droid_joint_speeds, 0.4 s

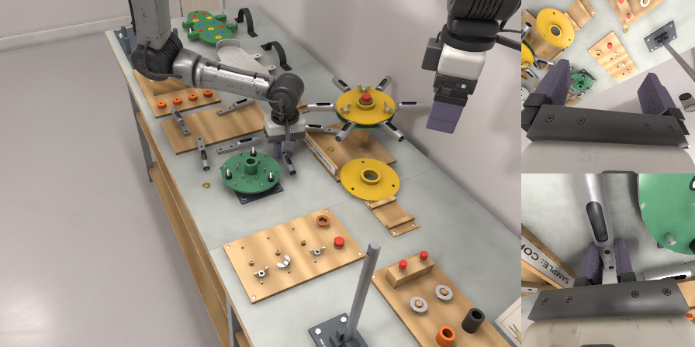R joints -25 -7 -28 106 -18 -87 57, 200 -33 14, 0 -1 -100, -55 -84 1, 20. L joints 73 -10 -65 57 60 -103 80, 579 -120 375, 0 0 -100, 36 -93 0, 94. Torso joints 505. Base. Camera 755 -727 756, -49 54 -68, 74 68 0

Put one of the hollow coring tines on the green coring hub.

[-0.01, 0.00, -0.01, 0.07, -0.01, -0.06, -0.02, 1.00, 0.00, 0.00, 0.00, 0.00, 0.00, 0.00, 0.00, 0.00, 0.000, 0.000, 0.000, 0.000]
